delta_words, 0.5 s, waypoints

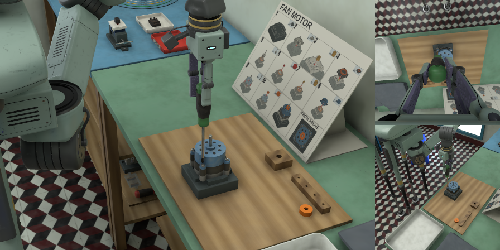R 33 583 1003, 0 100 0, -29 0 96, 31. Base. Camera 864, 0 55 83, 100 0 0

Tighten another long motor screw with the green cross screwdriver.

R right 3 near 1 ccw 67 close 9 B500500500
